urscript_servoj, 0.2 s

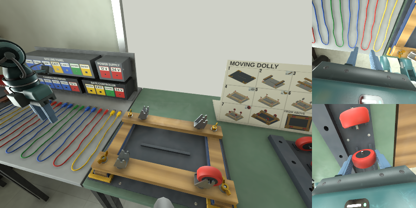R joints 79 106 -87 108 -89 81 12, 283 -542 53, 0 0 -100, -18 -98 0, 63. L joints 98 73 -85 104 -85 102 17, 418 381 165, 0 0 -100, -25 -97 -1, 34. Torso joints 323. Base. Camera 116 4 460, 80 4 -60, 5 -100 0
servoj([1.3752, 1.8479, -1.5241, 1.8800, -1.5593, 1.4172, 0.2121]) # right
rq_move(110) # right
servoj([1.7092, 1.2709, -1.4760, 1.8221, -1.4790, 1.7798, 0.3046]) # left
rq_move(176) # left
set_torso([0.323])
set_base([0.000, 0.000, 0.0000])

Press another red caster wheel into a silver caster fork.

servoj([1.3767, 1.8480, -1.5195, 1.8803, -1.5580, 1.4233, 0.2121]) # right
rq_move(132) # right
set_base([0.000, 0.000, -0.0002])
